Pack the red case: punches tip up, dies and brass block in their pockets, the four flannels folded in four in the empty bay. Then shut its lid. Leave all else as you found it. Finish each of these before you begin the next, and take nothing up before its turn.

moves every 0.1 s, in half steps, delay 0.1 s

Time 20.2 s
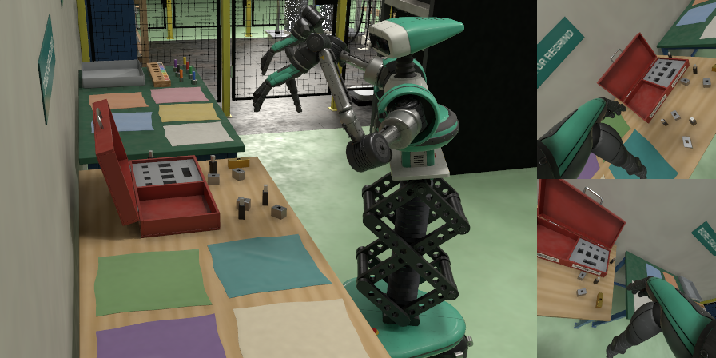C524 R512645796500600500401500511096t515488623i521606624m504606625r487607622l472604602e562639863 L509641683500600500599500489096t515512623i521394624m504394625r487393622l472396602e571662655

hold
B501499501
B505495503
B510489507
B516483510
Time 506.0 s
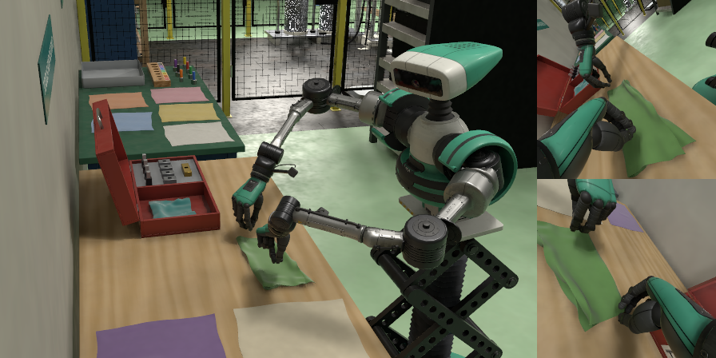C524 R490726663500600500436500423004t514537625i524556625m506556626r490541566l478539560e542653756 L509723612500600500527500404000t515454623i524450625m505451624r490456555l478457550e590676557

Lt500501500i500501500m500499501r500501500l501501500
Lm500499500r500501503l501502502
Li499501500r500502504l501502504
Li500501500r500501502l500501502
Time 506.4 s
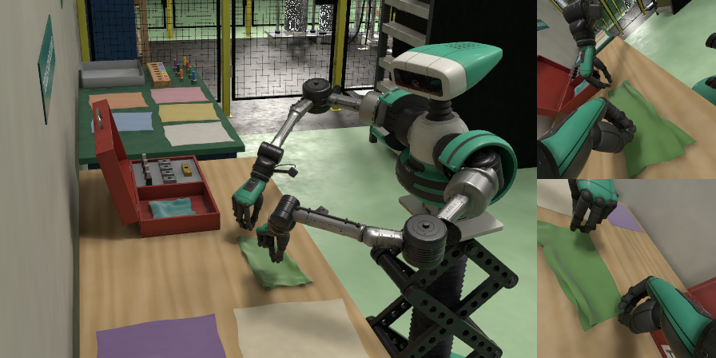C524 R490726663500600500436500423004t514537625i524556625m506556626r490541566l478539560e542653756 L509723612500600500527500404000t515456623i525449626m505450625r490457556l478458551e589676557

R502498502500504500500 L502502498t499507500i502493501m500492501r500501502l500500501
R503494507500508500500 L502506498t499521501i501482502m500479502r500500502l500500502
R505492513500512500500 L501510496t499529501i500473500m500474502r500501506l501502506
R504490517500514502500 L501512494502500502500t500524500i500476500m500477500r500500505l501501504
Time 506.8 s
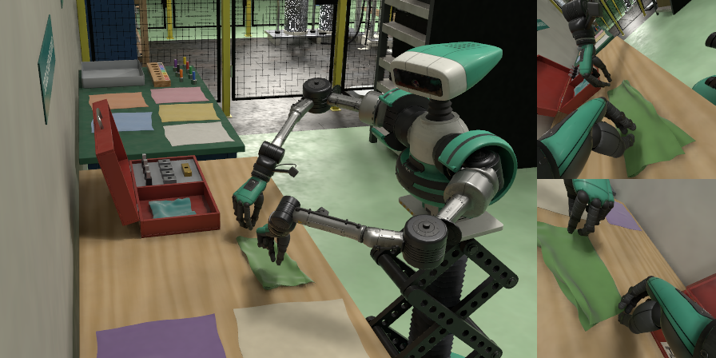C524 R490725664500600500433500426004t514537625i524556625m506556626r490541566l478539560e542653756 L510724612500600500527500404014t514468624i526441628m505437626r490458559l478459554e590676556

R506490518500514500500 L501512494i499484498m501487499
R506488520500516500500 L503512497t500505500i499493498m501495499r500500502l500500502
R506488518500516500500 L500512498
R504488519500516500500 L500514498i499500499
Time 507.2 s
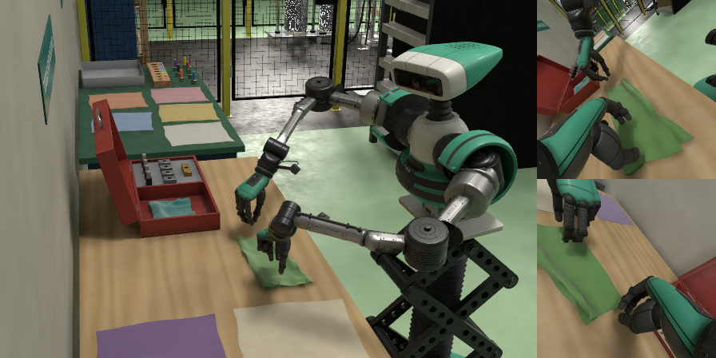C524 R492723668500600500425500433004t514537625i524556625m506556626r490541566l478539560e544652759 L510726611499600501527501404052t514487624i525420626m506420626r490459564l479460558e591677556

R506488518500516500500 L500514498t501499500r500501501l500500501
R506488518500516500500 L502514498r500501501
R506490518500516500500 L502514500
R506490520502516500500 L500514500r500500501
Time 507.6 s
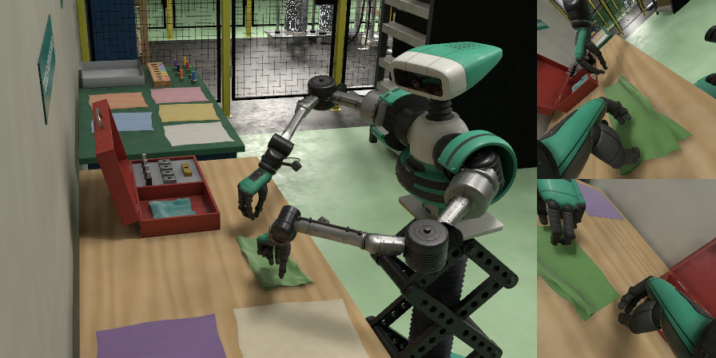C524 R492721672500600500418500442004t514537625i524556625m506556626r490541566l478539560e546652762 L510729611499600501527501404051t515486624i524420626m506420626r490460565l478461559e591678556

R506490518502516500500 L500514500
R506488518500516500500 L500514498
R505490515500514500500 L500512500
R503492513500512500500 L500510500
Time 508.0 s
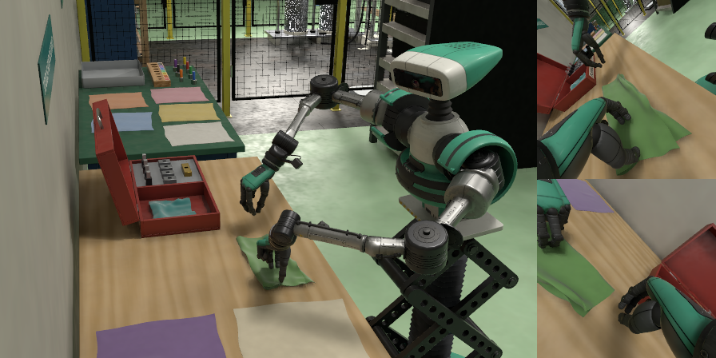C524 R494719675500600500413500451004t514537625i524556625m506556626r490541566l478539560e548652765 L510732611499600501527501404051t515486624i524420626m506420626r490460566l478461559e591680557

R504494509500508500500 L500506500e498496500
R503494507500506500500 L500504500
R501496504 L500502500
hold
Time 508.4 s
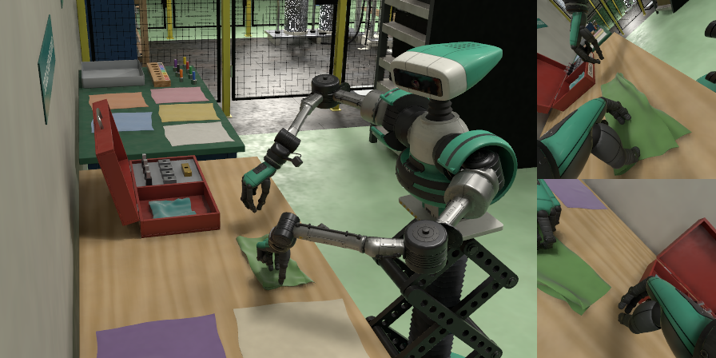C524 R494718677500600500410500457004t514537625i524556625m506556626r490541566l478539560e549652766 L510734611499600501527501404051t515486624i524420626m506420626r490460566l478461559e591679557

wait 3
L502500500
L502504500
L500508500
L500510500
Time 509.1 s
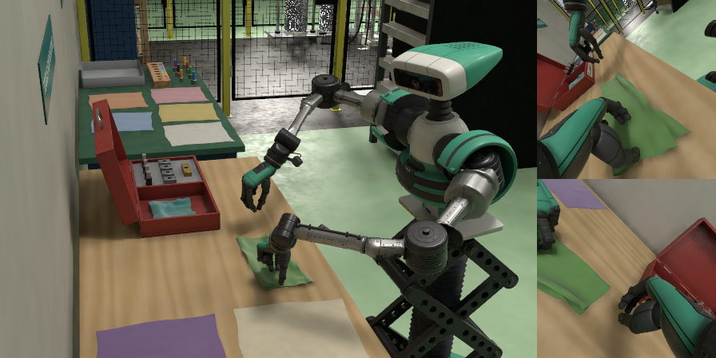C524 R494718677500600500410500457004t514537625i524556625m506556626r490541566l478539560e549652766 L510734611499600501527501404051t515486624i524420626m506420626r490460566l478461559e591680557

L500512500
Lt499499501m500501500
hold
hold
Lt499495500i500505500m500506500
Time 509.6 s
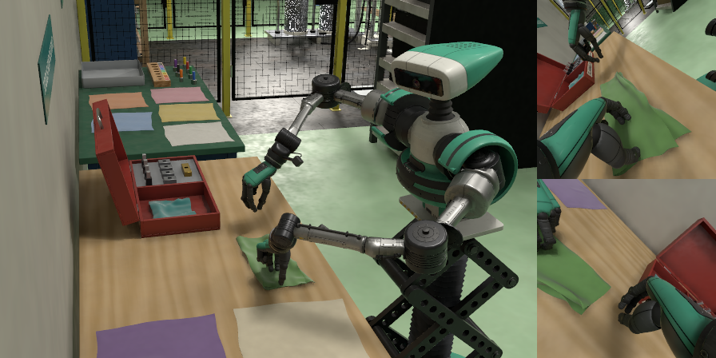C524 R494718677499600500410499457004t514537625i524556625m506556626r490541566l478539560e549652766 L510734611499600500527500404051t515486624i524421626m506420626r490460566l478461559e591680557

hold
Li500506500m500506500
L500510500i500506500m500506500
Lt500495500i500506500m500506500
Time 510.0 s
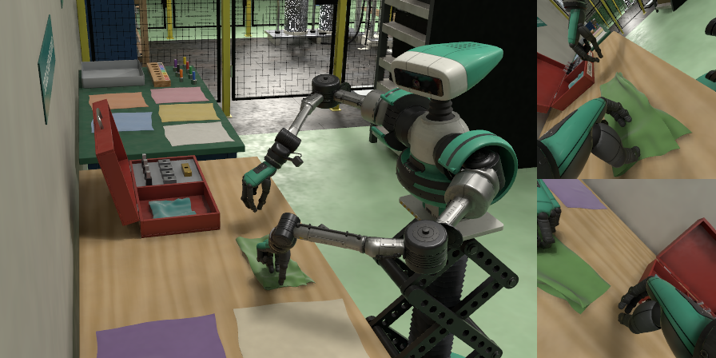C524 R494718677500600500410500457004t514537625i524556625m506556626r490541566l478539560e549652766 L510734611499600500527500404044t515485625i524426626m506427626r490460566l478461559e591680557

Lt500499500i500506500m500506500
L502510500i500507500m500506500
Lt499500500i500507500m500506500
Li500507500m500506500
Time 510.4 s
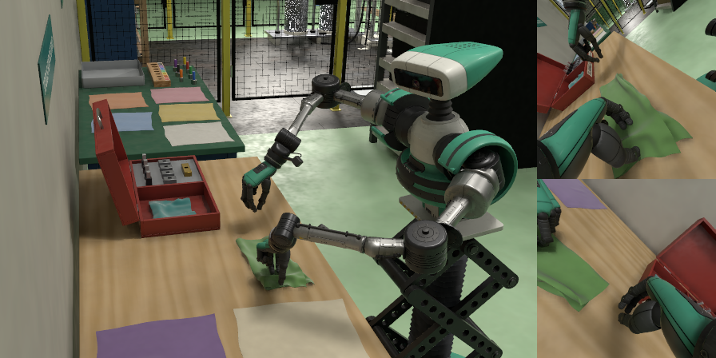C524 R494718677500600500410500457004t514537625i524556625m506556626r490541566l478539560e549652766 L510734611499600500527500404037t515486624i524434626m506434626r490460566l478461559e591680557

Li500507500m500506500
L500510498i500507500m500506500
Li500507499m500506499
Li500508499m500506499
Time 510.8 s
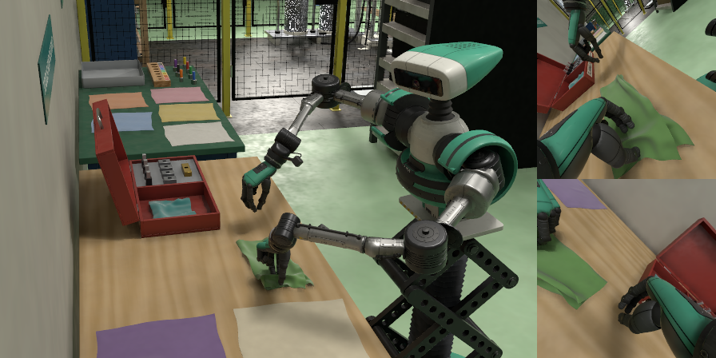C524 R494718677500600500410499457004t514537625i524556625m506556626r490541566l478539560e549652766 L510734611499600500527500404030t515486624i524441626m506441626r490460566l478461559e591680557

Li500507500m500506500
Li499505500
Li499506499m500505500
Lm500506500
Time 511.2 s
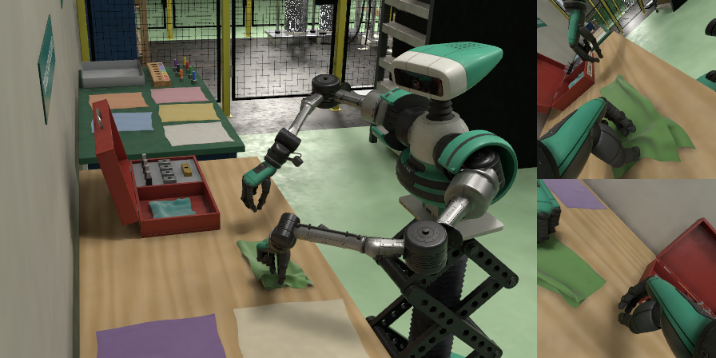C524 R494718677500600500410500457004t514537625i524556625m506556626r490541566l478539560e549652766 L510734611499600500527500404022t515486624i524449626m506448626r490460566l478461559e591680557

L500512498t500495500m500503500
Lt501481497i498506497m500505496r500500499l501500499
Lt502467493i496512495m499511493r500500497l501500497
L502510500t503459487i495515492m498514490
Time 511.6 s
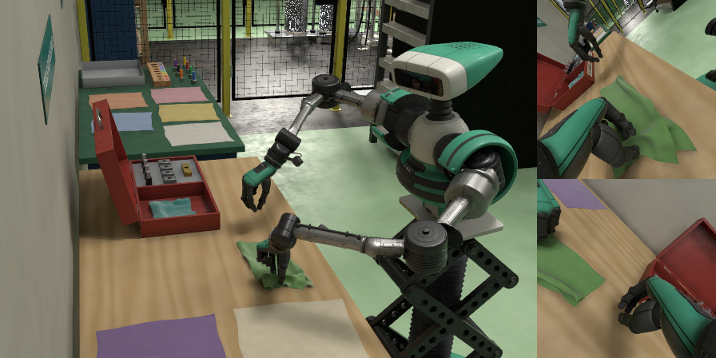C524 R494718677500600500410499457004t514537625i524556625m506556626r490541566l478539560e549652766 L510735611499600500527500404009t515478624i522456623m506454623r490460566l479461559e591680557

Li495513493m498512493r500500497
Lt503467487m498513493r500500497l500500498
Lt503466487m498513493l500500498
Lr500500497l501499498
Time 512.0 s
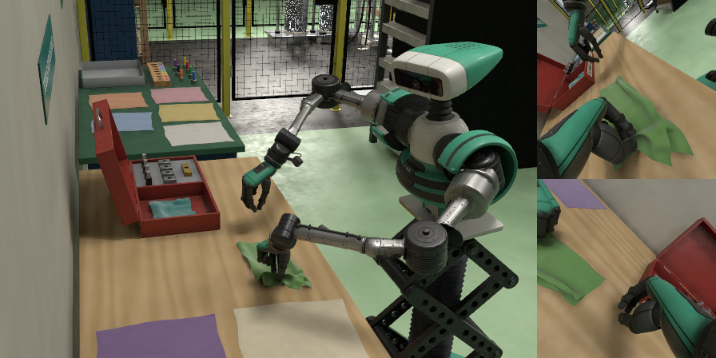C524 R494718677500600500410500457004t514537625i524556625m506556626r490541566l478539560e549652766 L510734611499600500527501404002t516473623i523457623m506456623r490460562l479460556e591680557

L500512500t503464486r500500497l501499498
Ll500499498
Lr500499497l500500498
Ll500500498
L502510500l500499498
Lr499499499
hold
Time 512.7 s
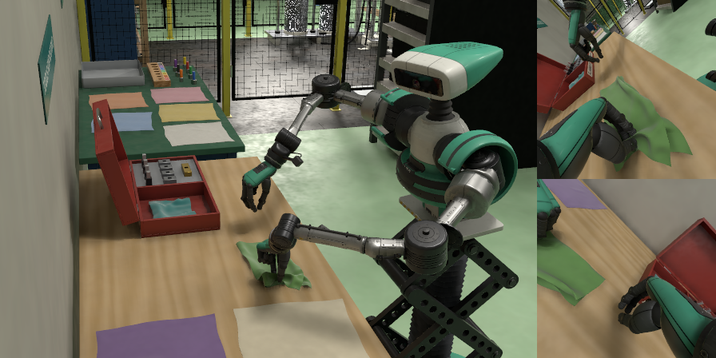C524 R494718677500600500410500457004t514537625i524556625m506556626r490541566l478539560e549652766 L510734611499600500527501404001t516472624i523456624m506456623r491459557l479459551e591680557

L500512500r499499499
Lr500498499
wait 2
L500498500
L502496500
L500486500500502498500i494513493
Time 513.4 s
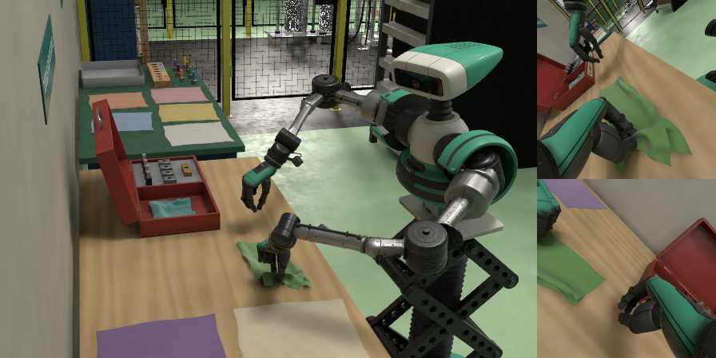C524 R494718677500600500410500457004t514537625i524556625m506556626r490541566l478539560e549652766 L510734611499600500527501404000t516472624i523456624m506456624r490457556l478458551e591680557

L502476502
L499466504500500498500
L501468506
L499472506
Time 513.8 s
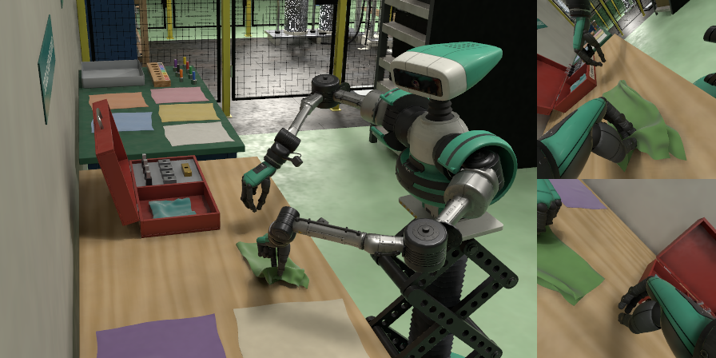C524 R494718677500600500410500457004t514537625i524556625m506556626r490541566l478539560e549652766 L510729611500600500526500404000t516471624i523455624m506456624r490457556l478458551e590678557

L499476506m498513491
L499480504
L499486504
hold
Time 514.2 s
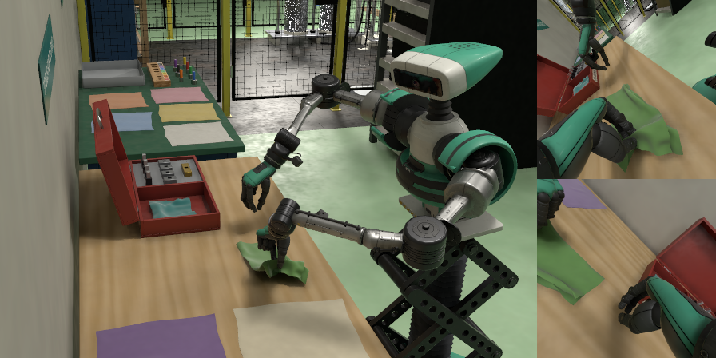C524 R494718677500600500410500457004t514537625i524556625m506556626r490541566l478539560e549652766 L510725612501600501526500404000t516471624i523455624m506456624r490457556l478458551e590677557

hold
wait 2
R502500502 L499492506
L496482509
R503498505 L494472517
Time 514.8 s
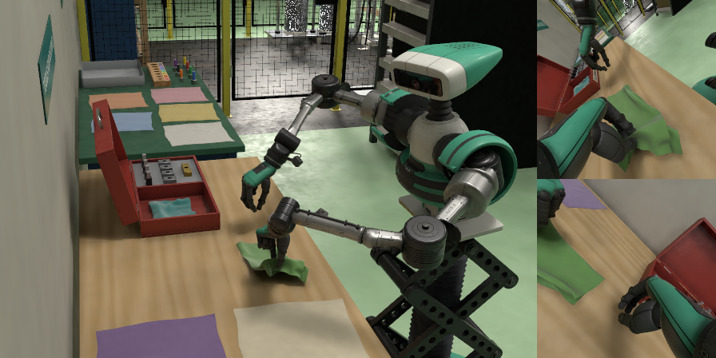C524 R494718677500600500410500457004t514537625i524556625m506556626r490541566l478539560e550652766 L509724613501600501527500404000t516471624i523455624m506456624r490457556l478458551e589676557

R505498505 L493468521498498500500
R505498507 L490468526498496500500
R503498507 L489472530496496501500
R503498507 L486480536494496499500e478482517
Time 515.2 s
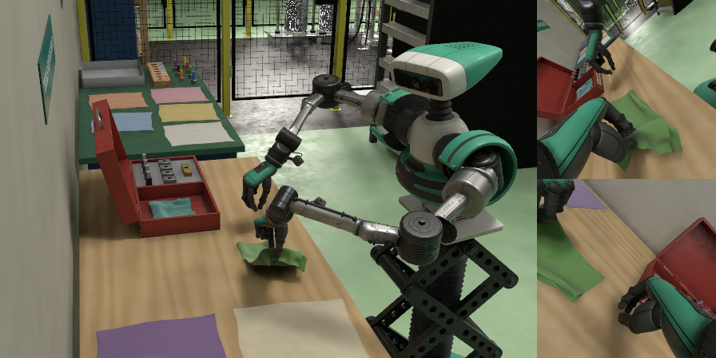C524 R495718678500600500410500457004t514537625i524556625m506556626r490541566l478539560e550652767 L508718617501600500528500404000t516471624i523455624m506456624r490457556l478458551e587674559

R505498507 L485486540494496499500e472480522
R505498507 L484494542492496498500
R505498507 L484502542492496498500
R505498507 L484510542490494498500
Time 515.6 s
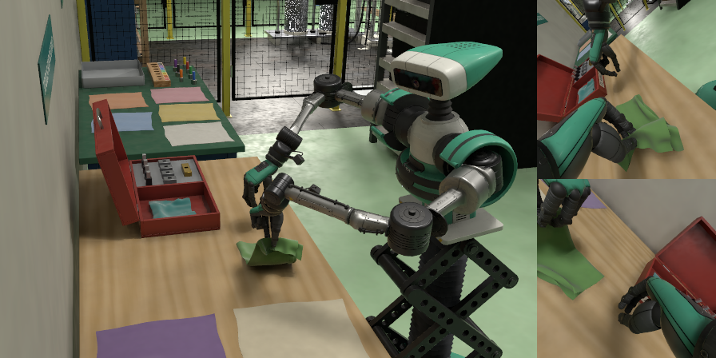C524 R495717680500600500410500457004t514537625i524556625m506556626r490541566l478539560e552652768 L505715624502600496530495405000t516471624i523455624m506456624r490457556l478458551e581671563

R503498507 L485516540490494498500
R503498505 L487520538490496498500
R505498505 L488524536490496498500
R505498507 L488526534492496498500
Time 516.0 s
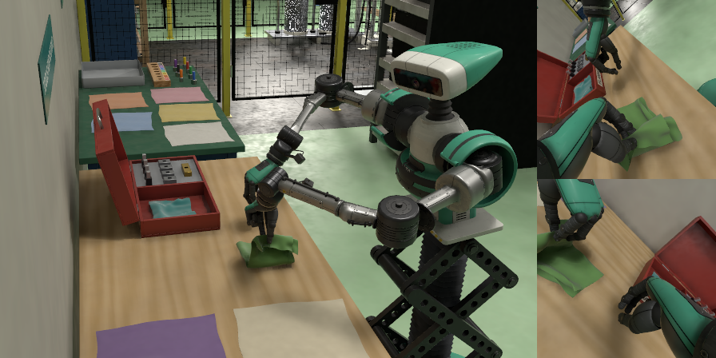C524 R496717681500600500410500457004t514537625i524556625m506556626r490541566l478539560e553652770 L502718632504599489534488407000t516471624i523455624m506456624r490457556l478458551e576670570

R505498507 L487528532494496499500
R505498507 L489532528496496499500
R503498505500500498500 L490532524498496500500
R503498505 L494532519498496500500
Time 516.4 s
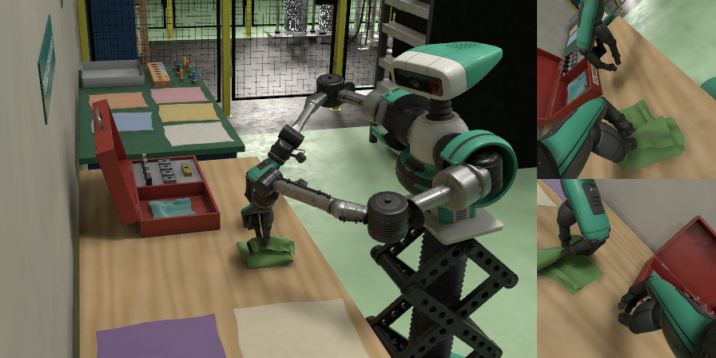C524 R497717683500600500410500457004t514537625i524556625m506556626r490541566l478539560e554653771 L499724638506599484536483408000t516471624i523455624m506456624r490457556l478458551e572672577

R503500505 L495528513
R503500505 L498522508
L499514504
R502498500 L502508502
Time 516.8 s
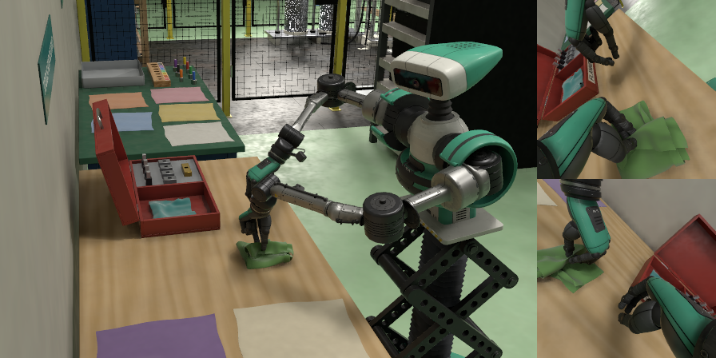C524 R497717684500600500410500457004t514537625i524556625m506556626r490541566l478539560e555653771 L498730641507598484537482409000t516471624i523455624m506456624r490457556l478458551e570674580

hold
hold
hold
L497500503
L494502507
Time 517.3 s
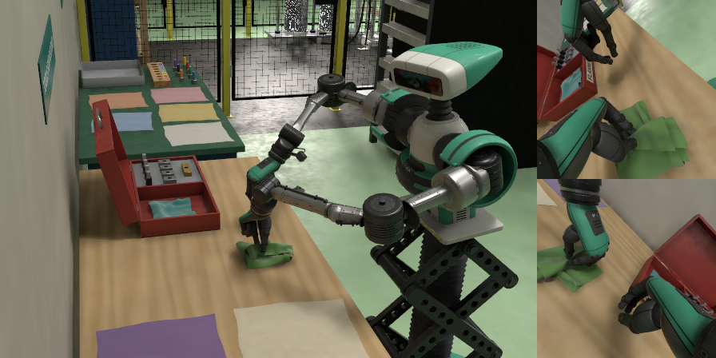C524 R498717684500600500410500457004t514537625i524556625m506556626r490541566l478539560e555653772 L498731642507598484537482409000t516471624i523455624m506456624r490457556l478458551e571675581

L494502509
L494502507
hold
hold
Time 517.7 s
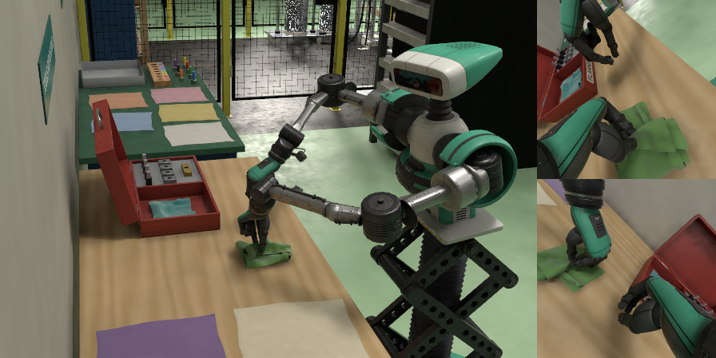C524 R498717684500600500410500457004t514537625i524556625m506556626r490541566l478539560e555653772 L497731643507598484537482409000t516471624i523455624m506456624r490457556l478458551e570675583

hold
Lt503466487
Lt502474492i497506497m499504496r500501502l500501501
Lt500490497i501489502m500489500r500501504l501502506
Lt499502500i502481502m501481501r500504507l501502505
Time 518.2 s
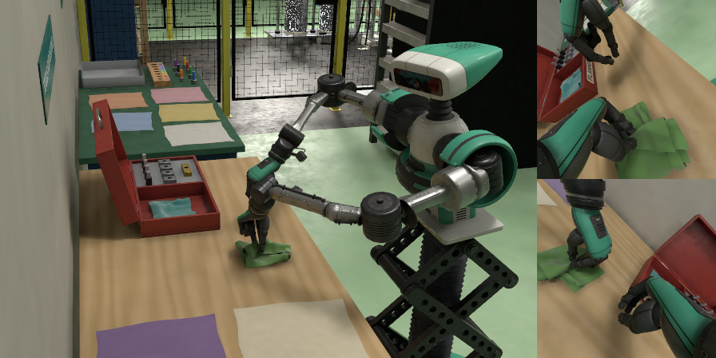C524 R498717684500600500410500457004t514537625i524556625m506556626r490541566l478539560e555653772 L497731643507598484537482409001t516470624i523454624m505455624r490457557l478459551e570675583

Lt499505501i501480501m502478502r500502508l500501504
Lt499509501i499484499m502484501
Lt500504501i499493500m500493501l500500502
Lt500501500i499499500m500499500
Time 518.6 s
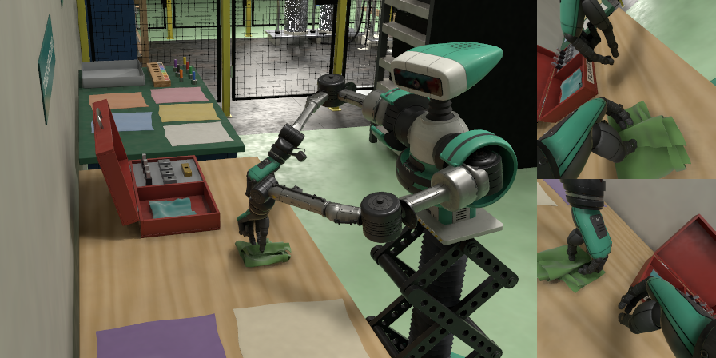C524 R498717684500600500410500457004t514537625i524556625m506556626r490541566l478539560e555653772 L497731643507598484537482409025t515473624i524434626m506433625r490460565l478461556e570675583

Lr500500501
Lm500501500l500500502
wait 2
L500486500504500501500
L502470498508502502500e504488484
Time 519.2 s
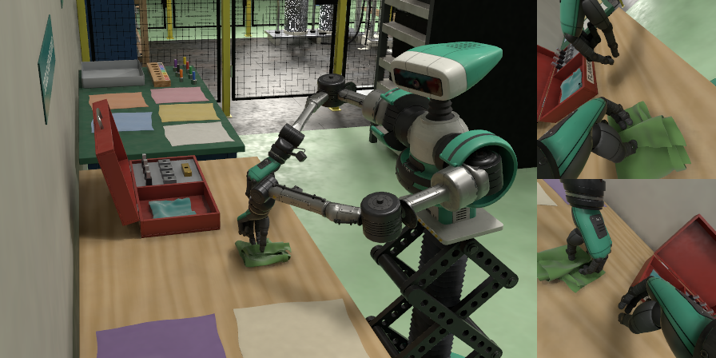C524 R498717684500600500410500457004t514537625i524556625m506556626r490541566l478539560e555653772 L497731643507598484537483409027t515474624i523433626m506432625r490460566l478461559e570675583

L507454489513504505500
L512450476515506506500
L518458459519508506500
L525474446519510506500
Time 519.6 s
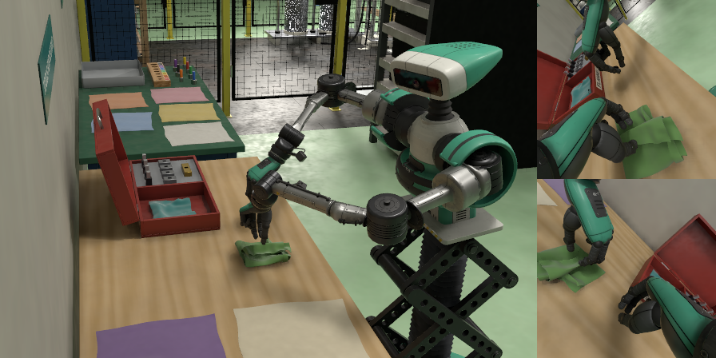C524 R498717684500600500410500457004t514537625i524556625m506556626r490541566l478539560e555653772 L498724642503600491535491407027t515474624i523433626m506432625r490460566l478461559e572673577

L525496446513508505500
L518506455
L513512468500502498500
L509508477
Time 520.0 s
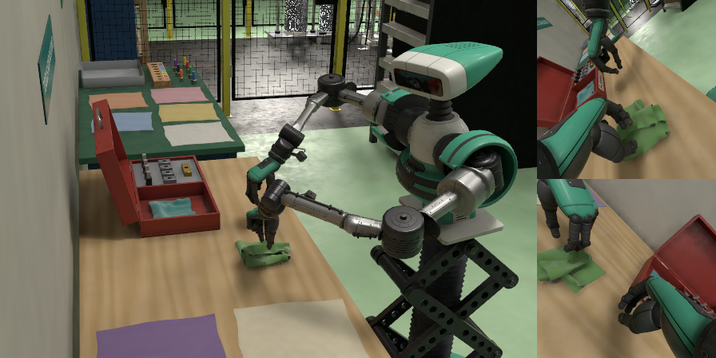C524 R498717683500600500410500457004t514537625i524556625m506556626r490541566l478539560e555653772 L502722631499600500531501405027t515474624i523433626m506432625r490460566l478461559e579676567

L507506489
hold
hold
hold
L502504502502502500500t500497500i500503500m500503500
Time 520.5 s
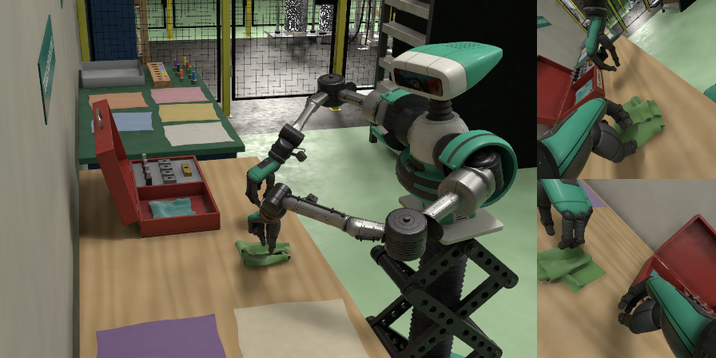C524 R498717684500600500410500457004t514537625i524556625m506556626r490541566l478539560e555653772 L503723629500600500530500405027t515474624i523433626m506432625r490460566l478461559e581677565

L503508503t500495500i500506500m500505500
L505516503504500501500m500505500
L505518503505500503500t500496500i500506500m500505500e510508492
L507522504505500503500t500496500i500506500m500505500
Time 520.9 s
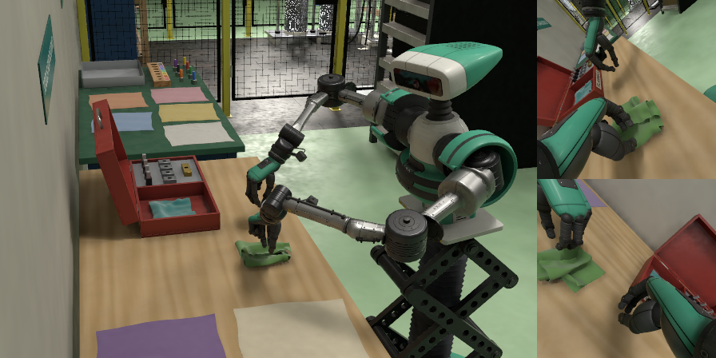C524 R498717684500600500410500457004t514537625i524556625m506556626r490541566l478539560e555653772 L504724629500600502530502405018t515470624i523437626m506437625r490460566l478461559e581678565

L505522503506500501500t500496500i500506500m500505500
L503524503t500496500m500505500
L502522502t500496500
L502520502t500494498i500504498m500504498r500500499
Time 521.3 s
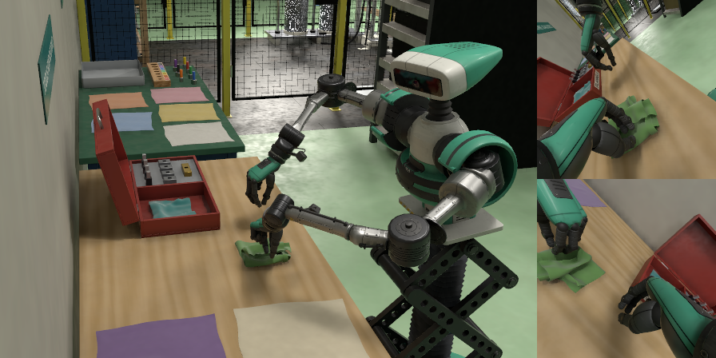C524 R498717684500600500410500457004t514537625i524556625m506556626r490541566l478539560e555653772 L505729630499600505530505405007t515465624i524444626m506443626r490460566l478461559e583680565

L502516502t500499500i500500499m500500499r499500500
L502512502t500499500i500499500m500499500r499500500
L502510502t500502501i500498501m500499501
Lt500495498i500502499m500503499r501500499l501500499
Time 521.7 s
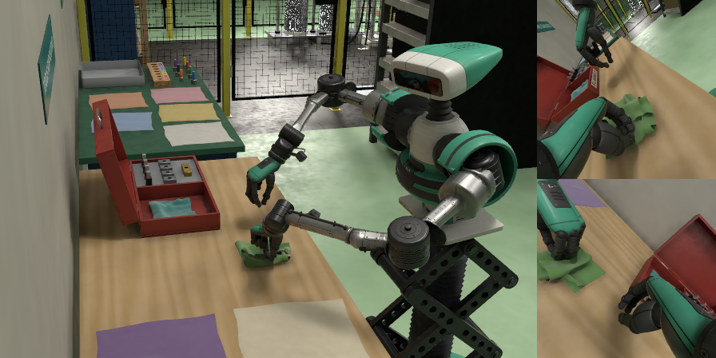C524 R498717684500600500410500457004t514537625i524556625m506556626r490541566l478539560e555653772 L505733631499600505530505405003t515462624i523445625m506445625r490460566l478461559e583682565

Lt501489496i499506498m499506497r501500497l501500497
hold
Lt501494498m500503499r500500497
Lr500500497l501500498
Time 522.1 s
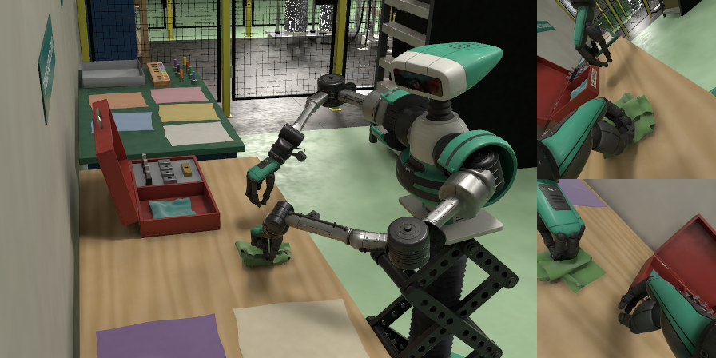C524 R498717684500600500410500457004t514537625i524556625m506556626r490541566l478539560e555653772 L505733631499600505530505405000t516457622i523448624m506448623r490460564l479461557e583682565

Ll501499498
Lt500497499m500501500r500500497l500499498
Lt500498500i500501500r500500497l500500498
Lt500500501m500500501l500500498
L500502500t500501500m500499500r499499499l500499498
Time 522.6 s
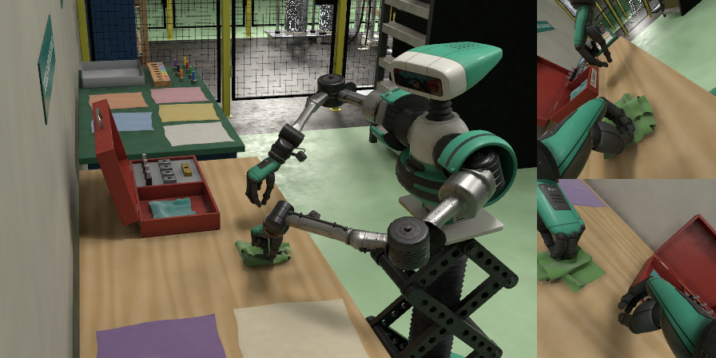C524 R498717684500600500410500457004t514537625i524556625m506556626r490541566l478539560e555653772 L505733631499600505530505405000t515457623i523447624m506448624r491460559l479460554e583682565

L500504500t500501500i500501500r499498500l500499500
L500506500t500501500r500499501l500500502
Lt500501501m500500501r500500502
Lt500502501r500500503l500501503
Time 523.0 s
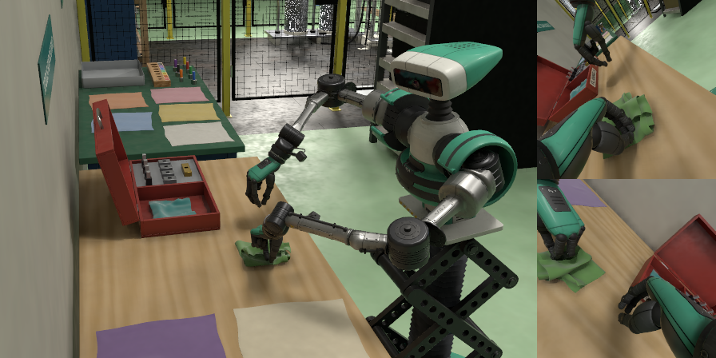C524 R498717684500600500410500457004t514537625i524556625m506556626r490541566l478539560e555653772 L505734631499600505530505405000t515459623i524448625m506447624r490459559l479459554e583682566

Li500500501m500500501r500500503
Ll501501502
Lr500500502
Ll500500501
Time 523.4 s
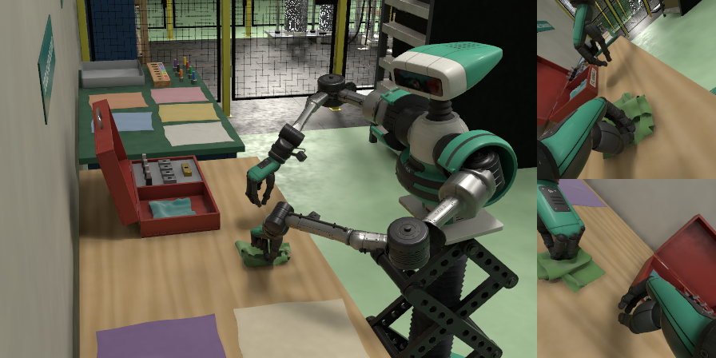C524 R498717684500600500410500457004t514537625i524556625m506556626r490541566l478539560e555653772 L505734631499600505530505405000t515459624i524448626m506447625r490459562l478460556e583682566

Ll500500501
Li500499500
L500502502t499514503i502487502m501487503r500501501l500500501
L499502506t499536503i502465503m501468504r500500502l500500501
L498502508t500549500i503451499m500450500r500500502l500500502
L499504504t501549496i498456495m499457497
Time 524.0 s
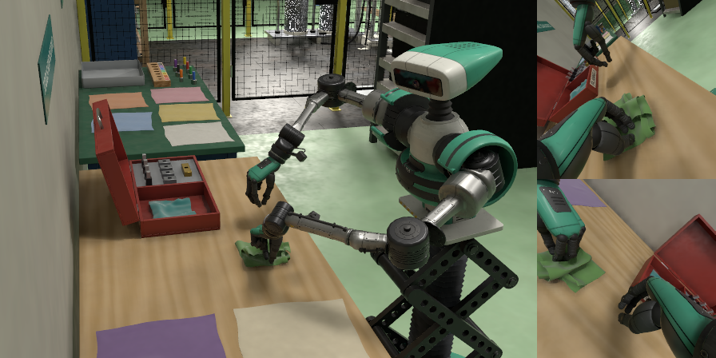C524 R498716684500600500410500457004t514537625i524556625m506556626r490541566l478539560e555653772 L505734632498600505530506405016t515467625i525435628m507435628r490460565l478461558e583682566

L500508502t502541492i497469492m498468494
L499508504500500500500t502530490i496482493m499481494
L499504506t501519492i497490495m500488496
L499500506t500498501i499500500
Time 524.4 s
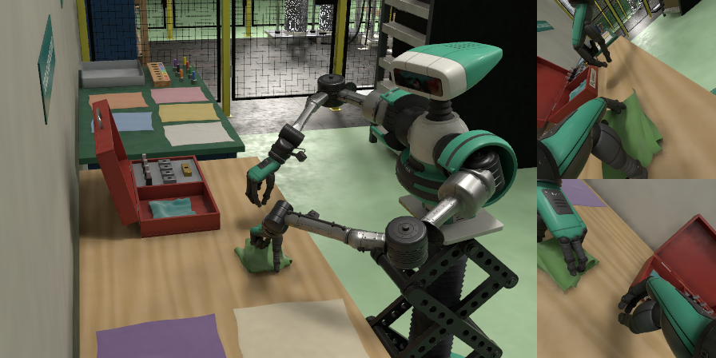C524 R498717684501600500410500457004t514537625i524556625m506556626r490541566l478539560e555653772 L504734633499600505529505405096t516519620i523388622m505388623r490459566l478461560e582683567

L499498506t499489505i501504502m501503502
L498500508t499487505i502505502m501509503
L498500508t499492503i502505502m500509503
L498502508t500497501m500506502
